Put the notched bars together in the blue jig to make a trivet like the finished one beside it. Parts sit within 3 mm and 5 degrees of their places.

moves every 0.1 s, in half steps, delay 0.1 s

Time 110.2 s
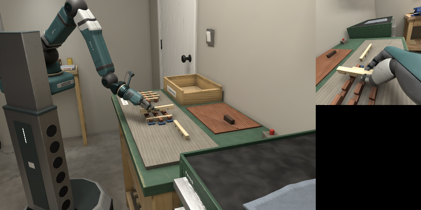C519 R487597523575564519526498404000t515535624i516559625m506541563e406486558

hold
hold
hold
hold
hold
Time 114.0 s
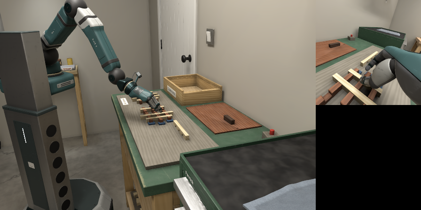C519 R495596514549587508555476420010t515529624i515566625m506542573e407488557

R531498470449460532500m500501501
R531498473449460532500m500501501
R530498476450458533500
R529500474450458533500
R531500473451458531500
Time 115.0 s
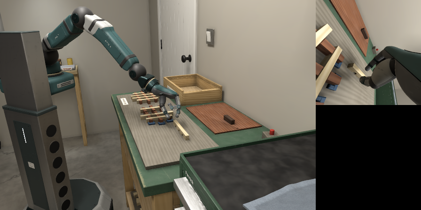C519 R510597496513582444599490509010t515529624i515565625m506543574e415501553

R521500476476480514500
R513500486486488508500
R506500494
hold
hold
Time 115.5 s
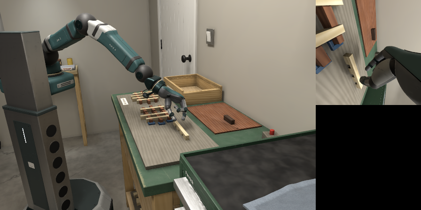C519 R514597491514573433597503523010t515529624i515565625m506543574e416505552

hold
R500500500
Rt500497500i500502500
R500508500
R500518500
R502530499
R500536500
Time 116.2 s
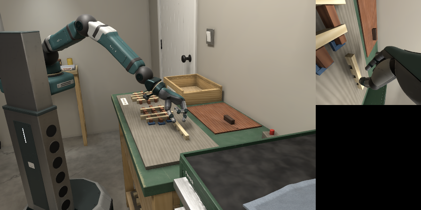C519 R515599491514573433597502523014t515527624i515567625m506544574e417506552

R500530500
R500520500
hold
hold
hold
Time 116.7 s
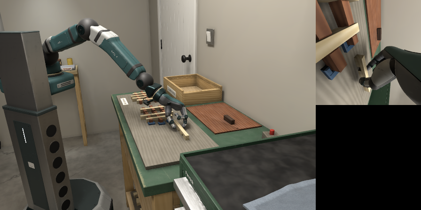C519 R515605491514573433597502523014t515526624i515567625m506544574e419510551

hold
Rt501504500i500495500
hold
Rt500504500i500495500
Rt500503500i500495500
Rt500503500i501495500
Rt500503500i501495500
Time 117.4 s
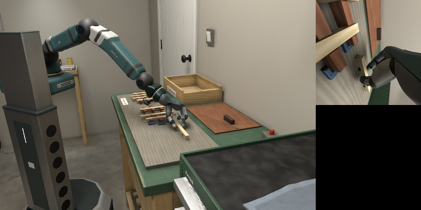C519 R515605491514573433597502523006t515531624i516561626m506544574e419510551

Rt500499500i500499499
Rt500504499i500495498m500500499
Rt501509497i501491496m500500497
Rt501513496i502488496
R498498501m500500497
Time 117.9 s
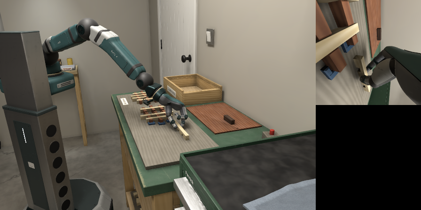C519 R515605491514573433597502523004t515532624i516557625m506544573e419510551

R501482502m500500497
R499466505m500500497
R484460525496498498500m500500497
R469466543494494494500
R471480542m500500497
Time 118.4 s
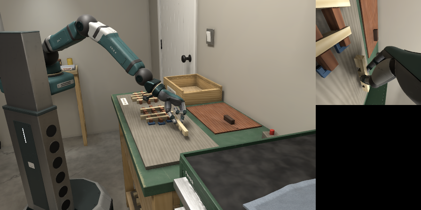C519 R514599493515573433597502524003t515533624i516557625m506544568e417504553

R480494533498496497500
R491502517m500500497
hold
Rm500501498
hold
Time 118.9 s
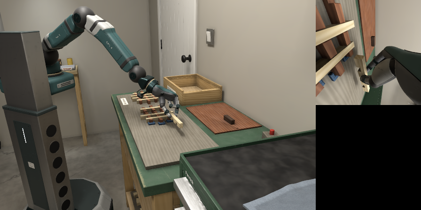C519 R509597500519570432596499527003t515533624i516557625m506544565e414498556

Rm499497499
Rm499497499
hold
Rm500498500
Rm500498501
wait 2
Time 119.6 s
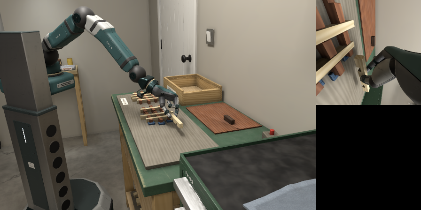C519 R509597500519570432596499527001t515533624i516557625m506540564e414498556

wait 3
B499500501
B496500504
B491500508
B485500511
B480500512
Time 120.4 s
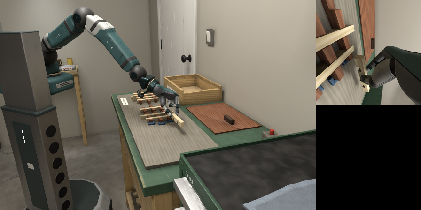C519 R510597503521570432596500530001t515533624i516557625m506540564e414498556

B475500514
B471500517
B466500521
B462500525
B457500530
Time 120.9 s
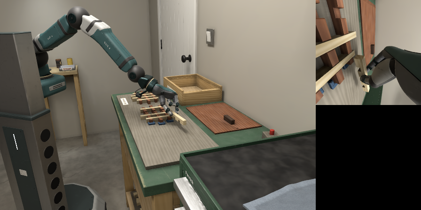C519 R510597506528570435592499539001t515533624i516557625m506540564e409498550

R501500502 B453500536
B450500540
B446499545
B442499551
B439499554
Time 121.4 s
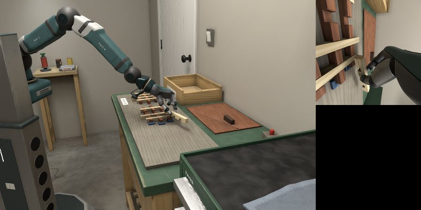C519 R509597509538570440584499553001t515533624i516557625m506540564e403498536

R500500500 B436498557
B434498562
B432497564
R500500500 B430497566
B428496568
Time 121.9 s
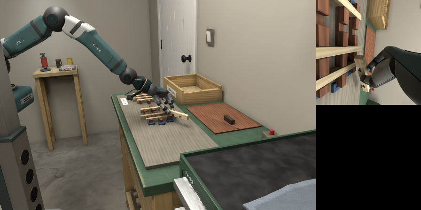C519 R507597515551571450571499571001t515533624i516557625m506540564e397498518

B427496569
B426496569
R500500500 B425496569
B425495570
B425495570
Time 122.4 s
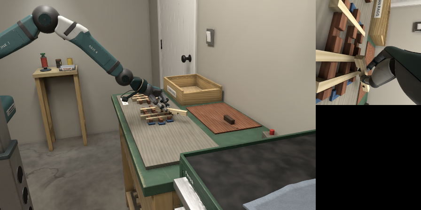C519 R503597521562571465550499587001t515533624i516557625m506540564e396498496

B426495567
B426495566
B427495565
B429496563
B431496562
